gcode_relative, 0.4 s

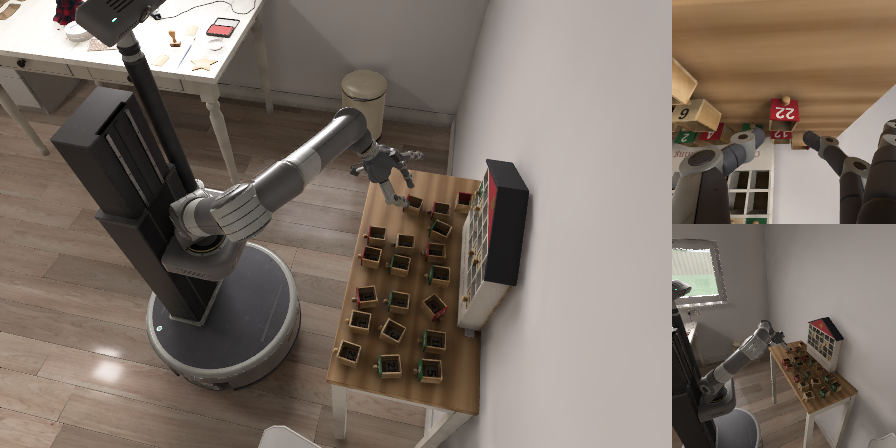R 629 223 72, 65 0 -76, 5 100 4, 51, tips 0 -38 176, 30 125 157, 0 36 178, -30 124 157. Base. Camera 627 -616 1050, -14 56 -81, 97 24 -1

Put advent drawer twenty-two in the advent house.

G91 G1 X-0.9 Y2.1 Z-1.0 A0.0 B0.0 C0.0 S51.5
